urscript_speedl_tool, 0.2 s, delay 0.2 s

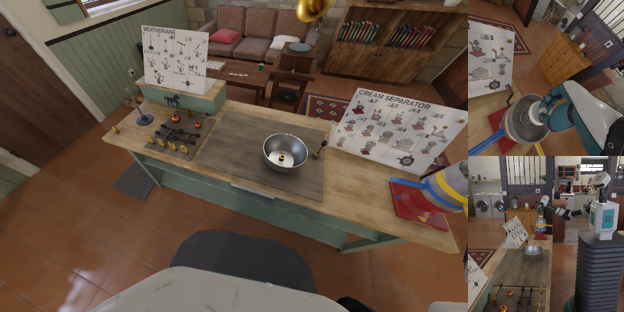R 758 370 242, -1 100 1, 98 1 19, 5, tips 15 36 124, 24 57 125, 7 55 124, -10 43 56, -22 42 51. Base. Camera 678, -1 80 60, 100 1 0

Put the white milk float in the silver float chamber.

speedl(in_tool([0.001, -0.001, -0.002, 0.00, 0.02, 0.01]), a=5)
rq_move(255)
set_thumb([-0.005, -0.015, 0.002])
set_index([0.005, 0.004, 0.004])
set_middle([0.000, 0.000, 0.000])
set_ring([0.000, 0.000, 0.000])
set_little([0.000, 0.000, 0.000])
set_base([0.000, 0.000, 0.00])
